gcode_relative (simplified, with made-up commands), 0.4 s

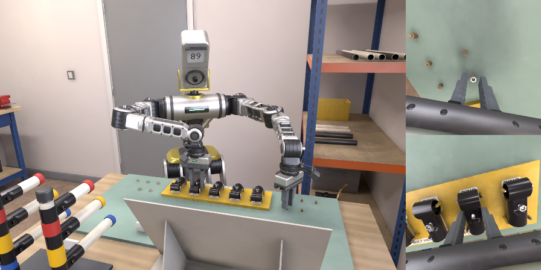R 425 -58 54, 0 0 -100, -47 -88 0, 32. L 620 234 35, 0 0 -100, 53 -85 0, 22. Base. Camera 1484 -220 582, -94 17 -29, 18 98 -2

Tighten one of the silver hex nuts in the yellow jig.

T1 G91 G1 X0.0 Y0.0 Z0.0 A0.0 B0.0 C0.0 S21.7
T2 G91 G1 X0.0 Y0.0 Z0.0 A0.0 B0.0 C0.0 S0.0
